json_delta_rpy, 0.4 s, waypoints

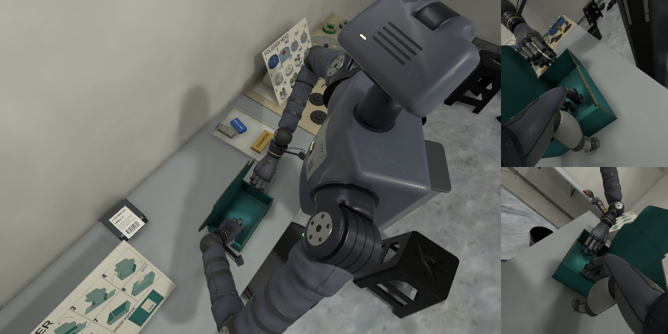R 222 -131 84, 2 16 -99, 33 93 16, 52, tips 15 13 124, 21 80 125, 4 80 123, -13 81 121, -28 83 109. L 298 97 16, 3 -2 -100, 37 93 -1, 77, tips 15 -3 124, 21 -90 124, 4 -101 124, -13 -88 121, -28 -90 109. Base. Camera 219 408 1077, 7 -52 -85, -97 -23 6

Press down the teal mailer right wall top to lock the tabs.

{"right": {"position": {"x": 0.0, "y": -4.7, "z": -14.0}, "rotation": {"roll": -1.1, "pitch": 0.9, "yaw": -0.2}, "grip": 0.55, "thumb": {"thumb_x": -0.1, "thumb_y": -0.7, "thumb_z": 0.1}, "index": {"index_x": 0.1, "index_y": 0.6, "index_z": -0.1}, "middle": {"middle_x": 1.0, "middle_y": 0.9, "middle_z": 3.0}, "ring": {"ring_x": -0.3, "ring_y": -0.2, "ring_z": 0.2}, "little": {"little_x": 0.0, "little_y": 0.1, "little_z": -0.2}}, "left": {"position": {"x": -0.4, "y": 6.7, "z": -18.1}, "rotation": {"roll": 3.5, "pitch": -1.2, "yaw": 0.2}, "grip": 0.77, "thumb": {"thumb_x": 0.5, "thumb_y": -1.1, "thumb_z": 0.1}, "index": {"index_x": -0.4, "index_y": 0.9, "index_z": 1.1}, "middle": {"middle_x": 0.0, "middle_y": 3.4, "middle_z": 0.7}, "ring": {"ring_x": 0.0, "ring_y": -0.5, "ring_z": 0.0}, "little": {"little_x": 0.0, "little_y": -0.1, "little_z": 0.0}}}
